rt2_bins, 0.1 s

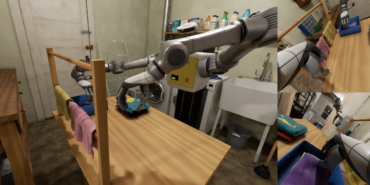R 712 -283 891, 0 37 -93, 1 93 37, 27, tips 15 29 134, 25 72 135, 6 72 135, -11 73 131. L 739 173 1033, 6 -7 -100, -63 77 -9, 35, tips 14 -25 134, 25 -76 135, 7 -76 135, -12 -76 131. Base. Camera 1026 521 1252, -63 -69 -34, -75 66 4

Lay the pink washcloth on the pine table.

0 128 129 137 127 127 126 190 128 128 128 128 128 128 128 128 128 128 128 128 128 128 128 128 128 128 169 128 128 128 128 128 128 128 128 128 128 128 128 128 128 128
